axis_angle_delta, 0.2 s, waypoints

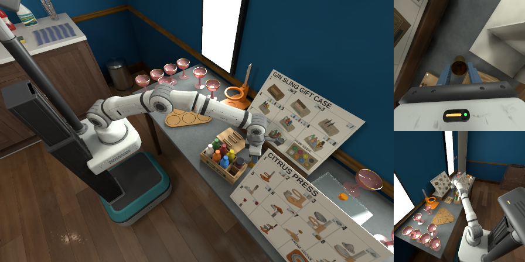R 509 -632 88, 12 -18 -98, -83 -56 0, 38. Base. Camera 9 -796 857, 40 47 -79, 77 -64 0

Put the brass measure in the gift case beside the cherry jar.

position: 0.0 0.0 -0.1; rotation: -0.70 -0.58 -0.41 0.3; gripper: 0.0
base: 0.0 0.0 0.0
